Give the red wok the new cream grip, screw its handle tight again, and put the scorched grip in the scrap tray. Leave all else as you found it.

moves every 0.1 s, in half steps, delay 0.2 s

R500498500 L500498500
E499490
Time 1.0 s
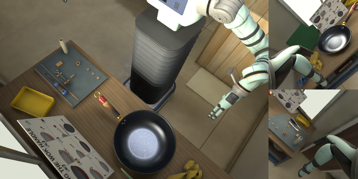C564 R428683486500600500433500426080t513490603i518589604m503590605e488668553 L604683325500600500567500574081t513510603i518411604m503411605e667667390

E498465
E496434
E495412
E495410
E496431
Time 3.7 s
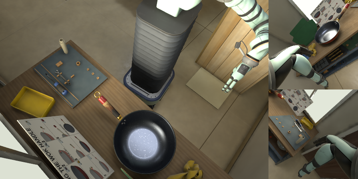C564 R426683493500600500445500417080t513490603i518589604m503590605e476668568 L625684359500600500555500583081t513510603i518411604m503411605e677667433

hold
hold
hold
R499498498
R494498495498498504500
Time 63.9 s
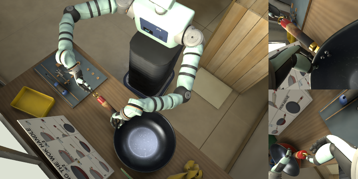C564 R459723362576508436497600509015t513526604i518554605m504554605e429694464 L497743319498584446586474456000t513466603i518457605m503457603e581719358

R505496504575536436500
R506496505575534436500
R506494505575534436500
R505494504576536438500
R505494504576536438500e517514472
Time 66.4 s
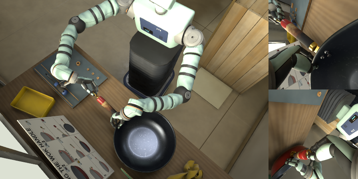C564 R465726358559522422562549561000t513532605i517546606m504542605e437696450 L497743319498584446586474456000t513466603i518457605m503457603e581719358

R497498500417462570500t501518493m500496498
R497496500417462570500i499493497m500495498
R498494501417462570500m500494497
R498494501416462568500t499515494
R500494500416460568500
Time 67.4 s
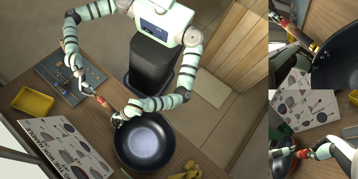C564 R465725358588522458453552429000t515536605i517546605m503542605e429703468 L497743319498584446586474456000t513466603i518457605m503457603e581719358

R496496508536518468500t500498500i500502500m500503500e500476490
R488494514542520463500t499494500i500506500m500507500
R483488520547522462500t499491499i501509500m500510499
R480486523551524459500t498490499m501509499
R483490518561530449500t498495500i501503500m501504500
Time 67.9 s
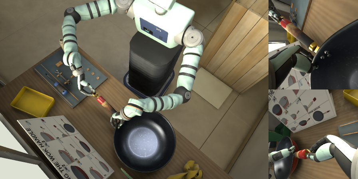C564 R462724360586514451461580455008t514530605i517552605m503550605e428698468 L497743319498584446586474456000t513466603i518457605m503457603e581719358

R490494513571534441500i500499500
R498496507576534438500t500501501
R504496505577534437500t500501500m500499500
R506496505576536438500
R506496505576536438500
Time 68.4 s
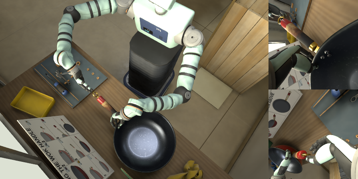C564 R459724363573509432510597524016t513525605i518554605m504554605e430693462 L497743319498584446586474456000t513466603i518457605m503457603e581719358

R506496505576536438500
R505494504576536438500
R505494504576536438500
R505494504575536436500e517516472
R505494504575536436500
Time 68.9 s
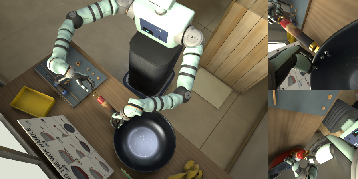C564 R459724363556526422570535562015t513525604i518554605m504554605e434695454 L497743319498584446586474456000t513466603i518457605m503457603e581719358

R504492505575536436500
R505494504575536436500
R504494502571534441500
R502494503542520463500
R502496503515506486500
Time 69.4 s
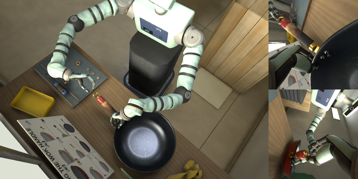C564 R460723363553549431582451528015t513525604i518554605m504554605e435700454 L497743319498584446586474456000t513466603i518457605m503457603e581719358

hold
hold
R516502495498502501500
R528508484496502501500t500502500i500499500m500498500
R528508481t500504500i500496500m500496500
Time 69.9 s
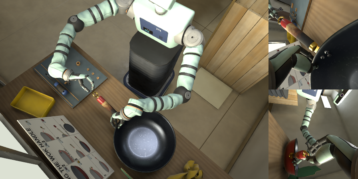C564 R462724362554550432580444522015t513525604i518554605m504554605e435701454 L497743319498584446586474456000t513466603i518457605m503457603e581719358

R522506486494498505500t500504500
R515504494469486528500t500504500i500496500m500496500
R507500502441472552500t500504500i500496500m500496500
R502500506429466561500t500504500i500501500m500496500
R501502504425464564500t500504500m500496500
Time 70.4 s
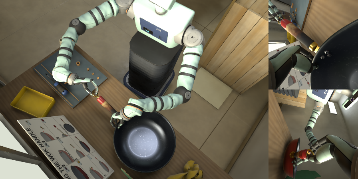C564 R465726359552543427585469542006t513530604i517550605m504549605e438701450 L497743319498584446586474456000t513466603i518457605m503457603e581719358

R500500503425464564500t500499500m500495500
R500500503425464564500e498474501
R500500500425466564500t500506498i500496499m500500499
R498498501425466564500t501514495i500492497m500499498
R498498501427466563500t501518493i500489496m500498498
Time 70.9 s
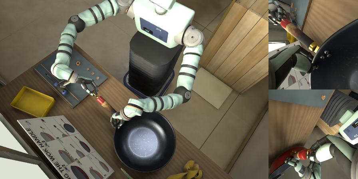C564 R465726358560520422558556559004t513530605i517551605m504543605e436695451 L497743319498584446586474456000t513466603i518457605m503457603e581719358

R500496500427466563500
R498496501425466564500t500512495
R497496500425464564500
R497494500424464562500t500511496
R500494500426466561500
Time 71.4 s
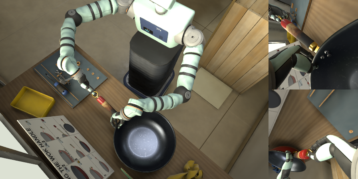C564 R465726358579509439489599500000t514536603i517548604m504543604e432694459 L497743319498584446586474456000t513466603i518457605m503457603e581719358

R500494500426466561500
R501494502423466561500i500495498m500497498
R501494502425466559500i500494498
R501492502431468555500m500496498
R498492504463484528500t499509496
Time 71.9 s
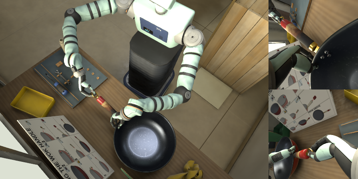C564 R465726358588520456454561435000t515538603i518546603m503544604e429701467 L497743319498584446586474456000t513466603i518457605m503457603e581719358

R494494509500502497500t499507497i499496499e498496501
R493494510520510480500t498505498i500497499m501496498
R493492510524512479500t499504499i500498500m501497499
R496494508516508488500t500501500i500499500m500499500
R501494504t501500500i500500499m500501500
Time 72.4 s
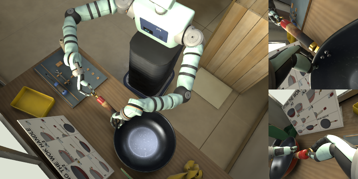C564 R463725359588520456453557432000t514537603i518546604m504543604e428701469 L497743319498584446586474456000t513466603i518457605m503457603e581719358

Rt500499500i500501500m499502500
Rt500499500i500502500m499503500
Rt500498500i500503500m499503500
Rt499493500i500507500m500508500
Rt499491501i500509501m500508501
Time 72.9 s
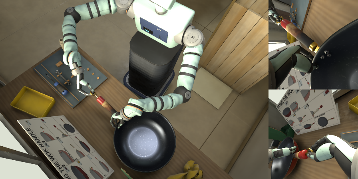C564 R463724360587520456453559434000t515535604i517548604m503547604e428700469 L497743319498584446586474456000t513466603i518457605m503457603e581719358

Rt499491501m501507501
Rt499494501
R501496504t499495500m501502500
R494492509t499491500i500506500m500507500
R486488515t499486500i500512500m500512500
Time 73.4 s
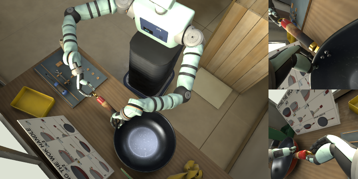C564 R462724360587520456453559434018t513525605i517557605m503555605e428700470 L497743319498584446586474456000t513466603i518457605m503457603e581719358

R480486520t500487500m500512500
R482486519
R490490513m500504500
hold
R502496503
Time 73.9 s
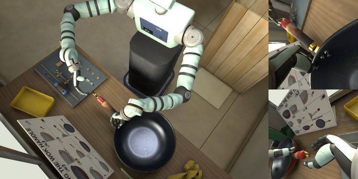C564 R458722363587520456453559434044t513511604i518568605m503568605e427699474 L497743319498584446586474456000t513466603i518457605m503457603e581719358

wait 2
R504494499499498506500
R506492498500498513500 Lt506459469i497526482m502520484
R510490497502498523500
R514488495503496530500
R514486492504494535500
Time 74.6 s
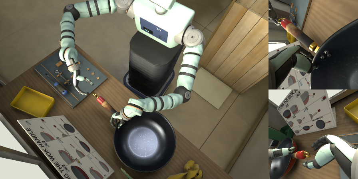C564 R458722363586526457450556434045t513510604i518569605m503569605e427696472 L497743319498584446586474456000t512466603i518457605m503457603e581719358

R516486491502494536500
R517484492502496536500
R515486494502496536500
R517486492502494536500
R516486491504494535500
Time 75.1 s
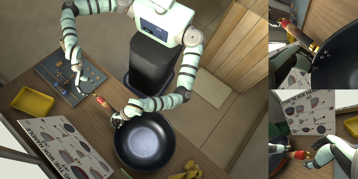C564 R462720360574556462437537432045t513510604i517569605m503569605e429685467 L497743319498584446586474456000t512466603i518457605m503457603e581719358

R517490490506494535500
R520494490509492536500
R522496489511492534500
R522498489511492534500
R522500489511492534500
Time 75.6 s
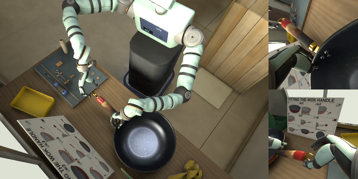C564 R465719358556577470433521429045t513510604i517569605m503569605e434676458 L497743319498584446586474456000t512466603i518457605m503457603e581719358

R522500489511490532500
R520498487512490533500
R520500487512492533500
R522504489510492530500
R520508490509494526500
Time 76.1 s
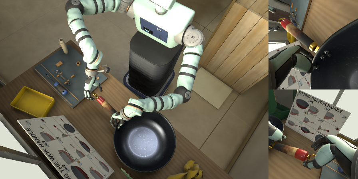C564 R470721354530594483435507425045t513510604i517569605m503569605e443668447 L497743319498584446586474456000t512466603i518457605m503457603e581719358

R515520494506496518500
R510528497503498510500
R507526500
R506520501
hold
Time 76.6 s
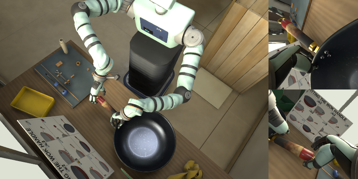C564 R473726352514598490437501422045t513510604i517569605m503569605e449668441 L497743319498584446586474456000t512466603i518457605m503457603e581719358

hold
R500496503
Rt500506500i500495500m500495500
hold
Ri500495500m500495500
Rt500504500i500495500m500495500
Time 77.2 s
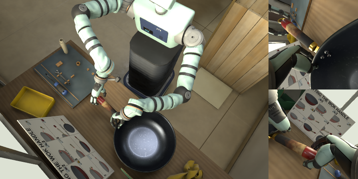C564 R474729351514598489437501422041t513512605i517567605m503567605e449669440 L497743319498584446586474456000t512466603i518457605m503457603e581719358

Rt500504500i500496500m500495500
Ri500496500m500495500
Rt500504500i500496500m500498500
Rt500501500i501500500
Rt500508498i500496499m500497499
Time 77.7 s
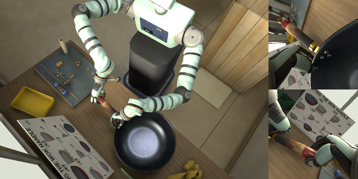C564 R473729351514598489437501422030t513518605i518560605m503560605e449669440 L497743319498584446586474456000t512466603i518457605m503457603e581719358

Rt501516496i500491498m500495498
Rt501520494i499487497m500493498
hold
Rt501519495i499487497m500491498
Rt501513497i500491498m500493498
hold
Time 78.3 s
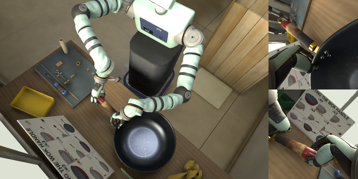C564 R474729351514598489437501422026t513520604i517559605m503560605e449669440 L497743319498584446586474456000t512466603i518457605m503457603e581719358

Rm501494498
hold
hold
hold
R500498503
hold
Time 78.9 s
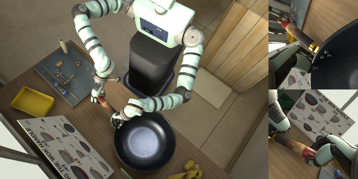C564 R473729351514598489437501422027t513520604i518559605m504559605e449669440 L497743319498584446586474456000t512466603i518457605m503457603e581719358

hold
R499496506
R496494508
R493494510
R491492512
R492490509
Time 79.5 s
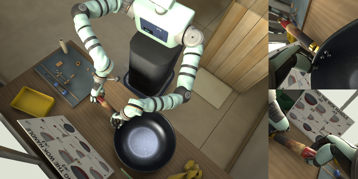C564 R472728352514598489437501422027t514520604i518559605m504559605e448669441 L497743319498584446586474456000t512466603i518457605m503457603e581719358

R493492508
R498494507
hold
hold
R492490509500496500500
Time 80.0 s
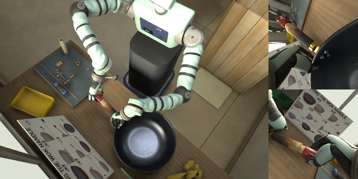C564 R471727353514598489437501422027t514520604i518559605m504559605e447668443 L497743319498584446586474456000t512466603i518457605m503457603e581719358

R479482518500494497500
R464474532
R451468545
R445466549t500515496
R445466549t500517496i499490498m500493498
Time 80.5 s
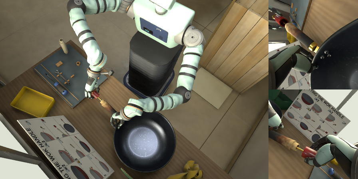C564 R463723359516598490439501421027t514520604i518559605m504559605e441666451 L497743319498584446586474456000t512466603i518457605m503457603e581719358

R450470550500498500500t501519495i499488497m500492497 Lt508459469
R462476549500496500500t501520494
R496490548502490499500
R533508543499484496500
R550534517496484491500
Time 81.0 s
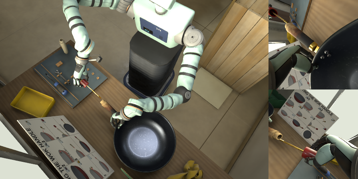C564 R453717372516598490442501418026t513520604i518558605m503559605e434664467 L497743319498584446586474456000t513466603i518457605m503457603e581719358

R559558488491486484500
R563572470488490481500t502516496i500490498m501493498
R562576463487492480500t502518495i500489497
R561576461487492480500t502519495i499488497m500492498
R558576461487494480500
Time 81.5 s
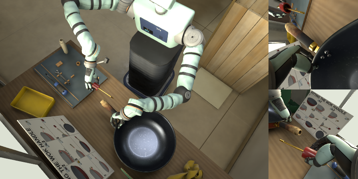C564 R468733369531594485453502412026t513520604i518558605m504559605e432675462 L497743319498584446586474456000t513466603i518457605m503457603e581719358

R553576465488494481500
R547572472490496483500
R528558484493498490500
R512544493
R506526501499500498500t501517495i500491497m501494497
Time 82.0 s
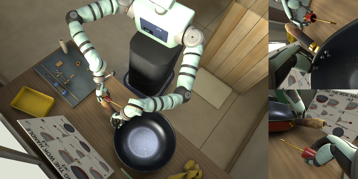C564 R481753360545587480457501410026t513520605i517558605m503559605e435694453 L497743319498584446586474456000t513466603i518457605m503457603e581719358

R502512503499500498500t501510498i500494499m501496499
Rt500504500i500498500m500499500
Rt500499500i500501500m499500500
Rt500499500m499501500
Rt500499500i500502500m500502500
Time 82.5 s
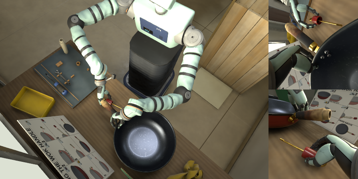C564 R481757360546586479457501409029t513518605i517559605m503560606e435698453 L497743319498584446586474456000t513466603i518457605m503457603e581719358

Rt500498500i500502500m500503500
Rt500495500i500506500m500505500
Rt500493500i500507500m500507500
hold
Rm501503500
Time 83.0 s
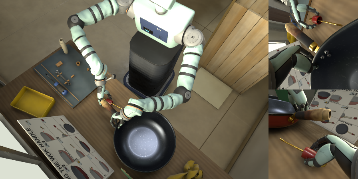C564 R481757360546586479457501410039t513513605i517565605m503565606e435698453 L497743319498584446586474456000t513466603i518457605m503457603e581719358

Rt500499500
hold
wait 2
R502486503e502488493
R504470502
R510450503502504506500
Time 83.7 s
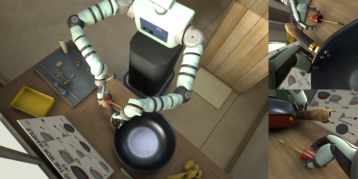C564 R481757360546586479457501410045t513510605i517568605m503568606e435696453 L497743319498584446586474456000t513466603i518457605m503457603e581719358

R514436505507508512500
R522426506512514519500
R528422507514518522500
R532422506515518524500
R531424504516518525500
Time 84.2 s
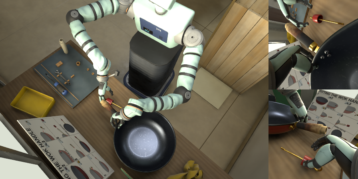C564 R484742361535591481450501413045t513510605i517568605m504568606e439681448 L497743319498584446586474456000t513466603i518457605m503457603e581719358

R522428493514516522500
R509440478513512518500t500501500i501500500m500499500
R485460454508508511500
R468478434
R469498438
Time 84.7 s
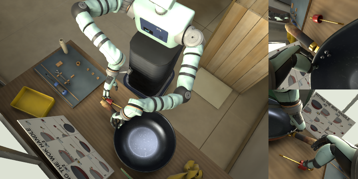C564 R488724358515598489438501421044t513510605i518568605m503568606e452665439 L497743319498584446586474456000t513466603i518457605m503457603e580719358

R477512452498500501500
R491528472
R502538489
R503534498
R503522500
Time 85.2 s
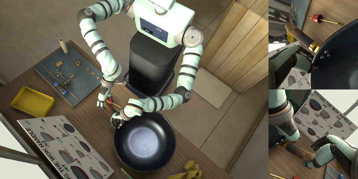C564 R483728344514599490437501422044t513511605i518568605m503567606e457671433 L497743319498584446586474456000t513466603i518457605m503457603e581719358

R502510503
hold
hold
R501496502t500502500i500497500m500496500
Rt500505500i500495500m500494500
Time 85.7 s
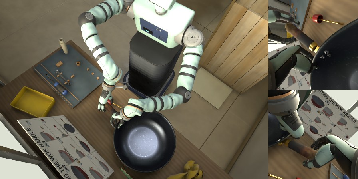C564 R483733344514598489437500422043t513511605i518568605m504567606e457673432 L497743319498584446586474456000t513466603i518457605m503457603e581719358

hold
Rt500505500i500495500m500494500
Rt500505500i500495500m500494500
Rt500505500i500495500m500494500
Rt500506499i500495500m500499499
Rt500506500i500495500
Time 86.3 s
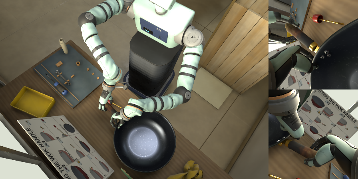C564 R483733344514598489437500422028t513518605i518560605m503558606e457673432 L497743319498584446586474456000t513466603i518457605m503457603e581719358

Rt500506498i499497499m500496498
Rt501516496i499490497m500491498
Rt501521493i499486496m500489497
hold
hold
Rt501520494
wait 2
R498496507
R496494508
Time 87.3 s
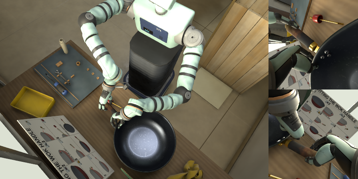C564 R483733344514598489437500422023t513521604i518557605m503558606e457673432 L497743319498584446586474456000t513466603i518457605m503457603e581719358

R493494510t501523492i499485495m501489496
R488492514t501526490i499483494m501488495
R488490514t501524492i499485495m501489496
R487488512t500520494i500488496m500491497
R483488518
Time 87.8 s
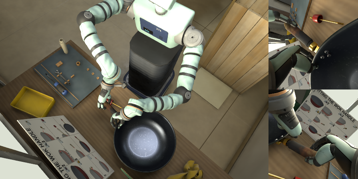C564 R481732346514598489437500422023t513521604i517557605m504557606e455673434 L497743319498584446586474456000t513466603i518457605m503457603e581719358

R480486523t501521493
R480486520
R485488516
R493492510
R496496505
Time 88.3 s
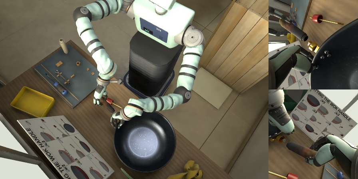C564 R476729350514598489437500422023t513521605i518556605m503557606e450670439 L497743319498584446586474456000t513466603i518457605m503457603e581719358

hold
hold
R512500519
R524504535
R537512545496496495500
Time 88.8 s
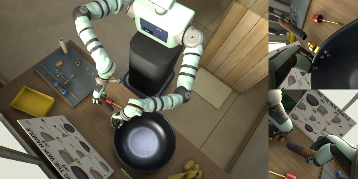C564 R476730351514598489437500422023t513521605i518556605m503557606e450670439 L497743319498584446586474456000t513466603i518457605m503457603e581719358

R544522552494490489500t502524492i499486496m501490497
R548532547491486484500t502522492i499487496
R549536538487482480500t502525491i499486495m501489496
R548540534486480475500t503528489i499484494m500488495
R547540532486480475500t503529489i499483494
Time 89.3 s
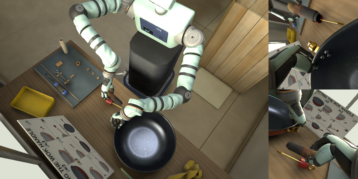C564 R488737363526595484446501416023t513521604i518556605m504557606e443675445 L497743319498584446586474456000t513466603i518457605m503457603e581719358

R546540531488480477500
R540542527487482480500
R527546520492488486500
R514548512497494492500
R506542505498498497500t502522493i500488496m501491497
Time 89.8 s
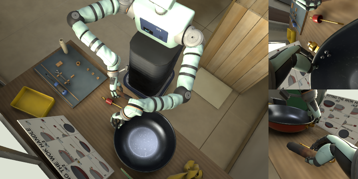C564 R499749369546587480460500408022t513521604i518556605m503557605e437691449 L497743319498584446586474456000t513466603i518457605m503457603e581719358

R502532503t502521493
R501520502i500489497
R501508502t501516496i499491498m501493498
Rt500506499i499497499m500498499
Rt500499500i499500500m499500500
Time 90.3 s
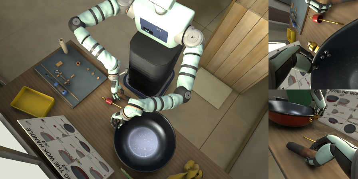C564 R500758370547586480461500408023t513521605i518556605m503557606e437698449 L497743319498584446586474456000t513466603i518457605m503457603e581719358

Rt500499500i500501500m499501500
Rt500499500i500502500m500502500
Rt500499500i501503500m500503500
Rt500495500i500506500m500506500
Rt500492499i500509500m500508499
